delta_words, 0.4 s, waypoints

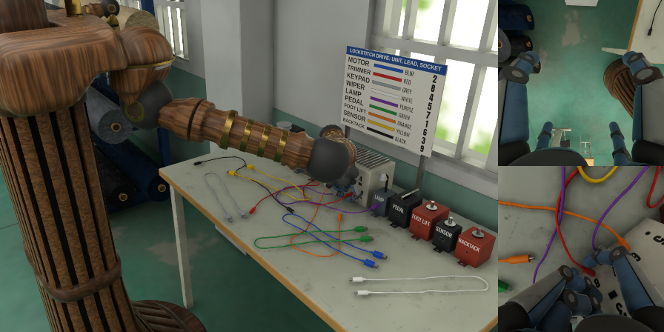R 339 810 1332, 28 94 20, 76 -34 55, 0, tips 0 32 125, 19 0 169, 0 -29 68, -21 0 171. L -582 478 1860, 0 100 0, 99 0 -14, 195, tips 0 110 179, 110 0 179, 0 -110 179, -110 0 179. Base. Camera 1640, -1 45 89, 100 2 0

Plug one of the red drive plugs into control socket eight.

R left 14 up 22 near 7 cw 1t500502496i507500504m501510479r492500504 L right 0 B500500500
